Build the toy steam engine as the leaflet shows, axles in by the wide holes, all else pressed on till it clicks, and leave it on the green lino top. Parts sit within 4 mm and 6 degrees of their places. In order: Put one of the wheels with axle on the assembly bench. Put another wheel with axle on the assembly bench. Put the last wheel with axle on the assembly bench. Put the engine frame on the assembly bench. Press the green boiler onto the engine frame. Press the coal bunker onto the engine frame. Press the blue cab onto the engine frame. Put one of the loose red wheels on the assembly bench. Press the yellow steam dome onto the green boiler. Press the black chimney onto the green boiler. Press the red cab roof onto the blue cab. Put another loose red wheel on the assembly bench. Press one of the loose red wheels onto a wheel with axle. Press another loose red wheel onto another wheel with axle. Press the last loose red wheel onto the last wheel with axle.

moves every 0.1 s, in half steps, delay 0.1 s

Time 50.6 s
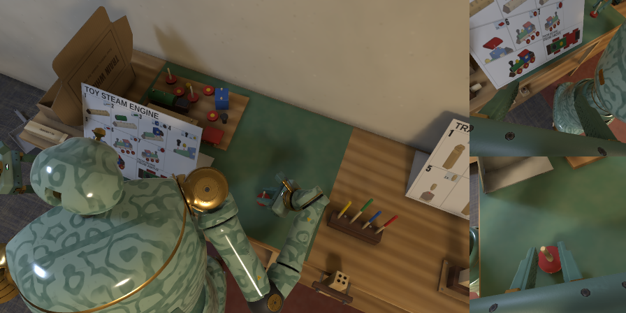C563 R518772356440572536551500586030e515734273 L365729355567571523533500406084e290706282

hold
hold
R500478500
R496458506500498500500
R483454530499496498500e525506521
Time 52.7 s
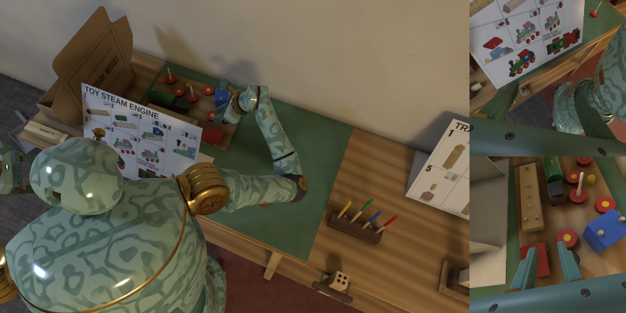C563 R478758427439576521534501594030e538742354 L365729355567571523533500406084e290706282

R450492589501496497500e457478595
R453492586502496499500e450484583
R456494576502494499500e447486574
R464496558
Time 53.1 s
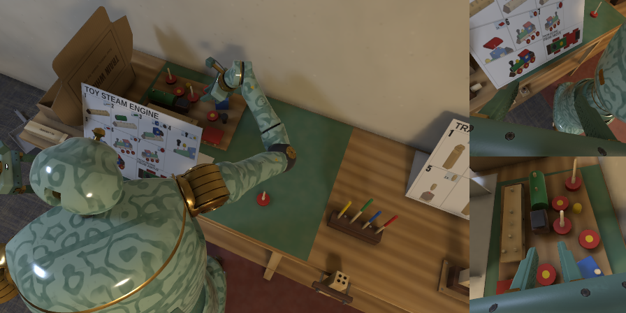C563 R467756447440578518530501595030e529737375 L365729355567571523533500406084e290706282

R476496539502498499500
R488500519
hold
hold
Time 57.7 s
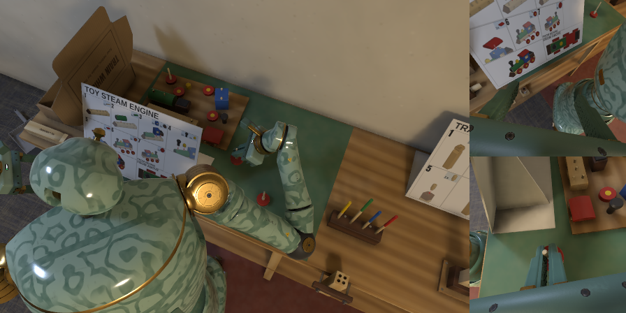C563 R497750380439577518528500596005e540740309 L365729355567570523533500406084e290706282

R554494405e465456391
R553494403e457452398
R553496403497500499500
R552500406e449446415
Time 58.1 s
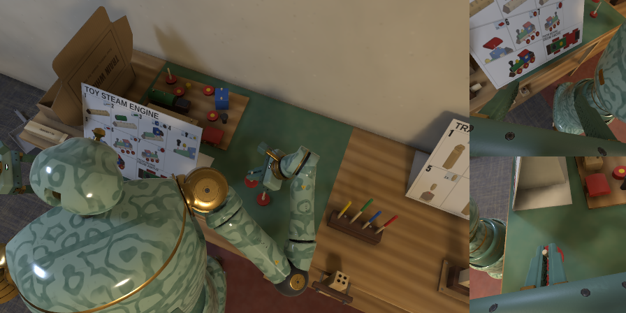C563 R509748360439577518528500596005e531732286 L365729355567570523533500406084e290706282

R552516410e445462433
R547536416e444480446
R534558436e455494466
R521572460e470504482
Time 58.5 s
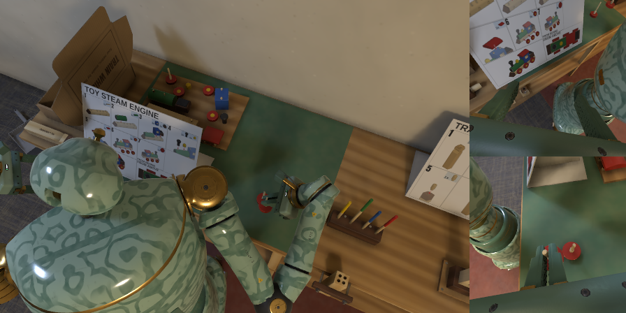C563 R519753342439577518528500596005e519724270 L365729355567571523533500406084e290706282

R513564478e483508494 Le502502499
R505546492e489512500
R501524497
hold
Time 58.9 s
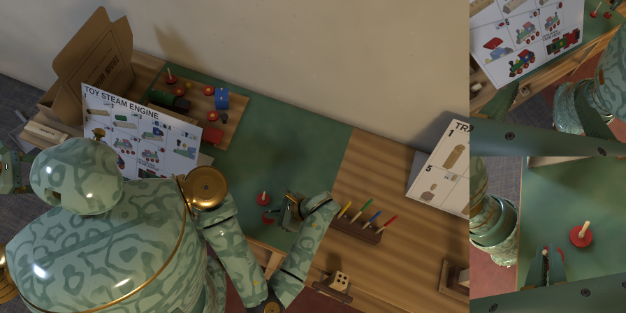C563 R521765338439577517528500596005e514726268 L365729355567571523533500406084e291706282

hold
hold
R494508502
R489514504
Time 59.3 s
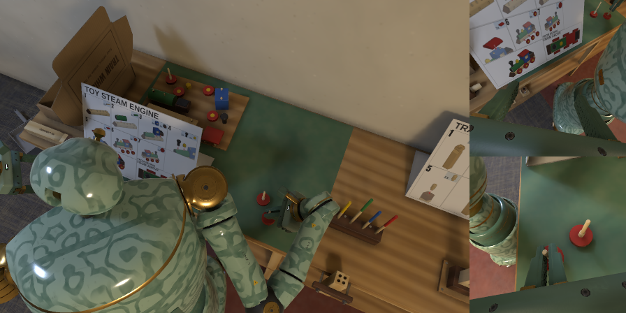C563 R521766338440578517528500596005e514726268 L365729355567571523533500406084e290707282

R491514504500498500500
R497512499
R500512500
R500510500
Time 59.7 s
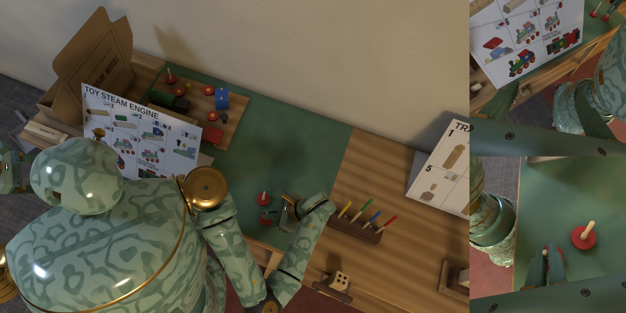C563 R519769338439578517527500596005e513728268 L365729355567571523533500406084e290707282

R500506500
R500502500500500500525
hold
hold
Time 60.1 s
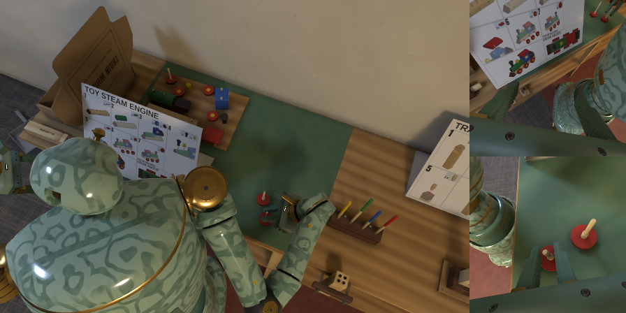C563 R519770338439578517527500596030e513728268 L365729355567571523533500406084e290707282

hold
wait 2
R509478496
R517456500
R511434517500502500500e526484507
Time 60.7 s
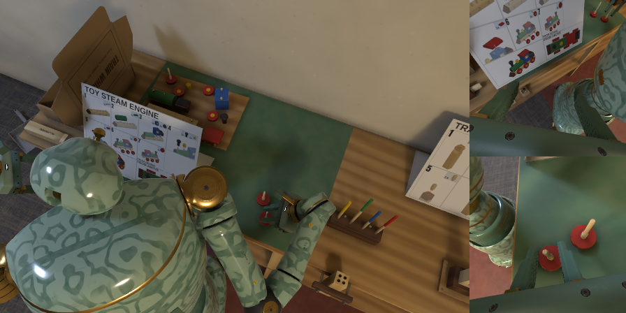C563 R520768338439578517527500596030e514727268 L365729355567571523533500406084e290707282

R499416537e536498521
R492410552499502498500e547508534
R485410561499504498500
R480414567500506500500
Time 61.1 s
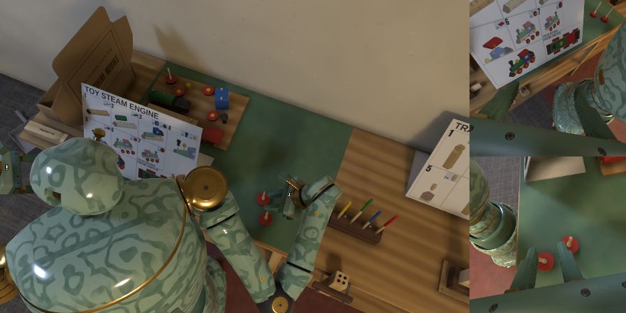C563 R521754343440578517528501596030e522726273 L365729355567571523533500406084e291706282

R476418573500506500500
R470426580500506500500e570524602
R463436584500506500500e566526618
R459446590503506501500e557520628
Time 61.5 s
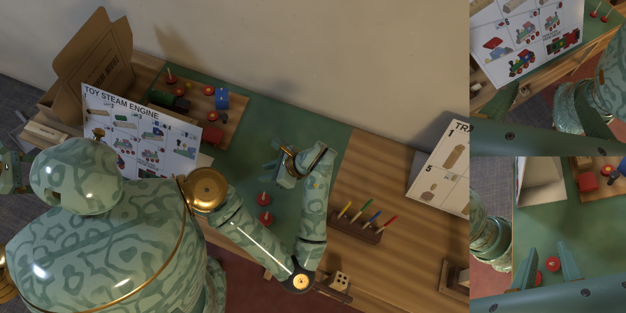C563 R515734361443580519532501595030e537729290 L365729355567571523533500406084e291706282

R456454593503508501500e547510630
R452466595501508502500e535504626
R447476599501510502500e522498622
R446488600502510499500e514490612
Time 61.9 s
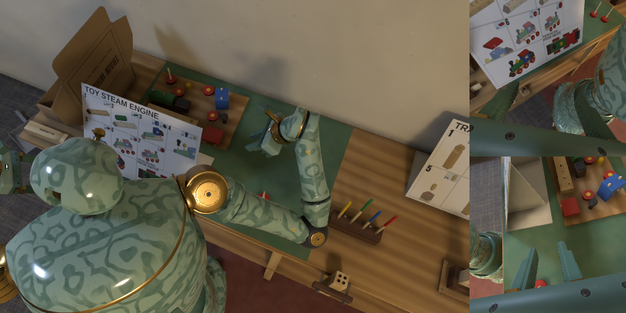C563 R507725378444580521536501593030e548731318 L365729355567571523533500406084e291706282

R445498598502510499500e507488598
R442508597503510501500
R442514595503510503500
R441518593503510503500
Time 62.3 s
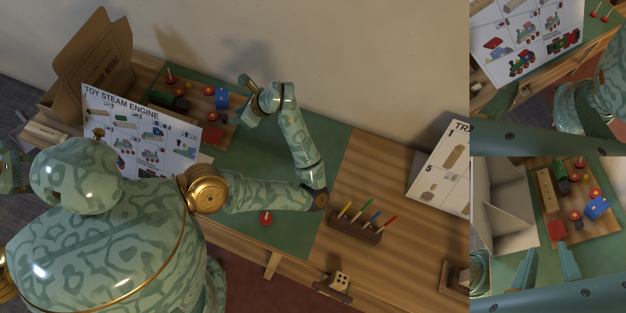C563 R495724400446580524543501590030e550727340 L365729355567571523533500406084e291706282

R439520593503510503500
R438524592503512503500
R438526590504512505500
R435528589507510506500
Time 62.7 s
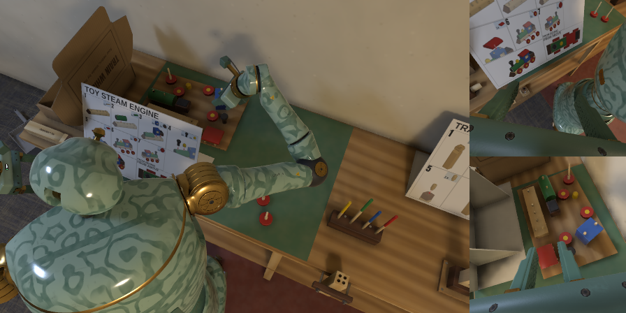C563 R480729423447580529550502587030e549720356 L365729355567571523533500406084e291706282

R436530584507510506500
R445530574506512504500e486350554
R455528568506512504500e468326552
R454528566505512507500e440370563
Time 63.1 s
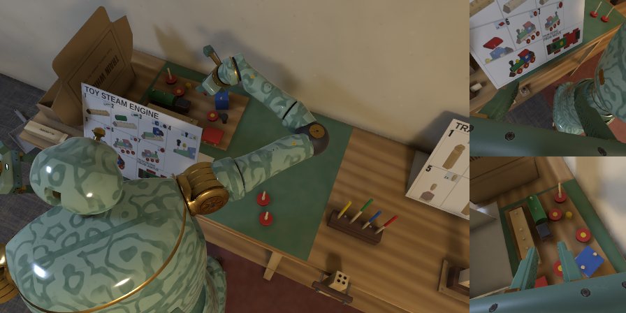C563 R467736441447578535556501583030e547696370 L365729355567571523533500406084e291706282

R444536572505512509500
R436542580508512510500
R433546579510512509500
R433546572510514509500
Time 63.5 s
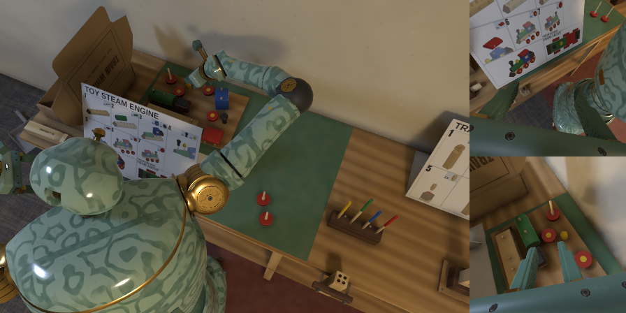C563 R455744456447574542563501578030e531675385 L365729355567571523533500406084e291706282

R439542564510512509500e406498561 Le502500499
R446538555508510510500e434530546 Le503500501
R460530541507508508500e469550531 Le501500502
R476520528506506504500e487546518
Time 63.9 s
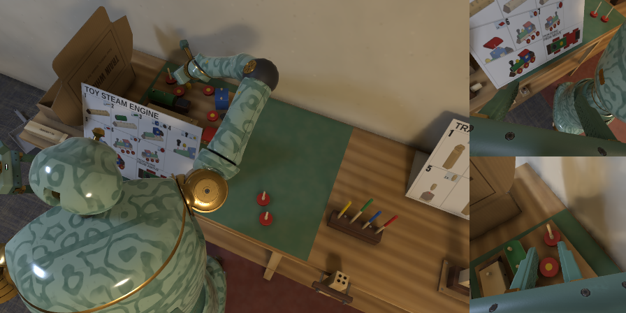C563 R441754470447568551570501572030e512676399 L365729355567571523533500406084e291706282

R493508515e502530506
Re503510501
hold
hold
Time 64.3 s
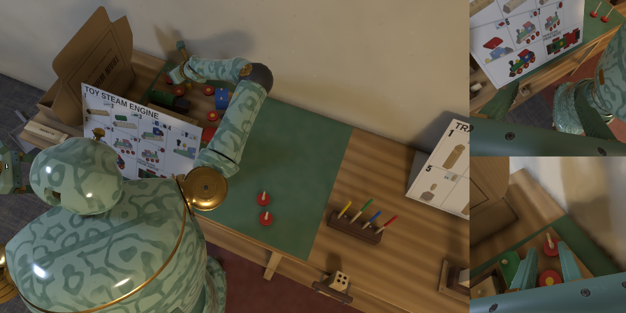C563 R438757474447566554572501570030e510682401 L365729355567571523533500406084e291706282

R495504504499506498500
R491506510497514497500
R487510516494520496500
R482514520494526496500
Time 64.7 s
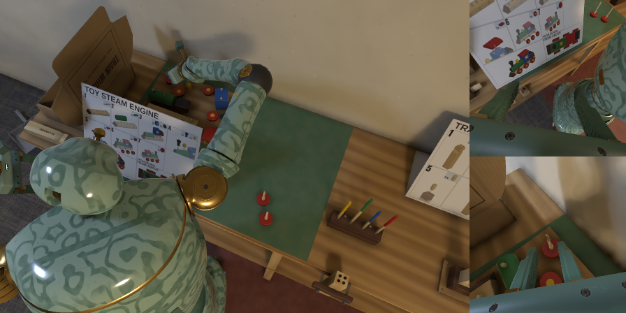C563 R436758475451567555575501566030e510684402 L365729355567571523533500406084e290706282

R479520523494526496500e448506520
R480522527494522496500
R484522521497514497500
R490522514499508498500
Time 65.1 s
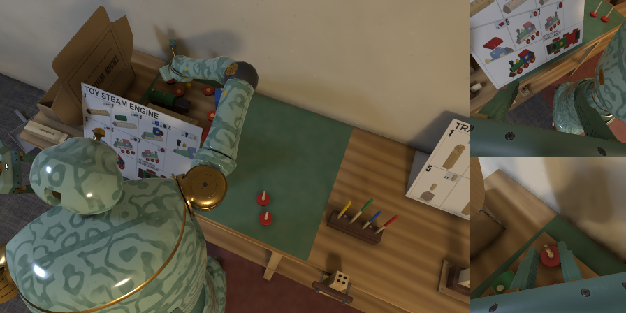C563 R432763480463571560586501552030e499686406 L365729355567571523533500406084e291706282

R495512508
hold
hold
R502498499500500500470
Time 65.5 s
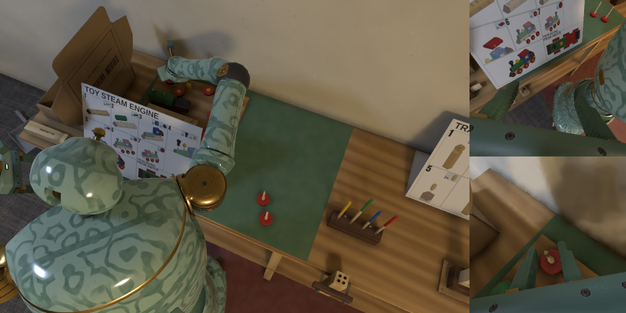C563 R431766482466572561587500548030e495688407 L365729355567571523533500406084e291706282

hold
hold
hold
hold
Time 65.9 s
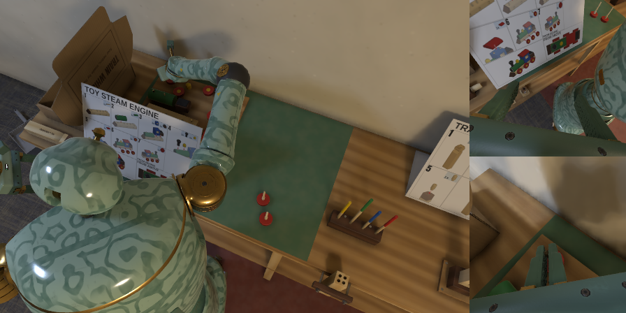C563 R431766482466572561587500548005e495688407 L365729355567571523533500406084e291706282

hold
R499478498
R502454495
R514440480503498501500
R531440463503494503500
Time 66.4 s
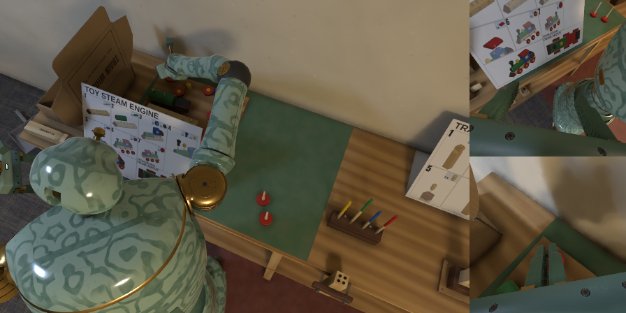C563 R431761482466572561587500548005e497685406 L365729355567570523533500406084e291706282

R548454441503492503500
R561470424505490502500
R566480413506488504500
R567486411503488503500
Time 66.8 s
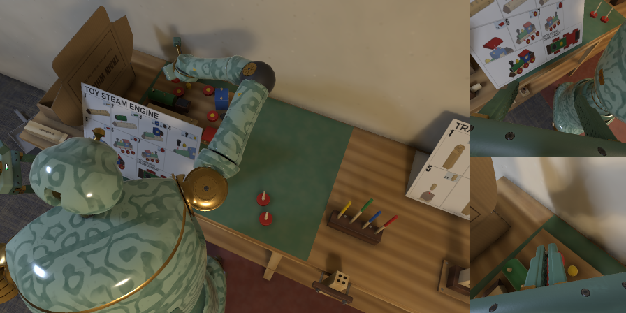C563 R441751470462569562585500553005e515680399 L365729355567570523533500406084e291706282

R566488413501488502500
R568492413501488502500
R568496413500488500500
R568500413497488499500
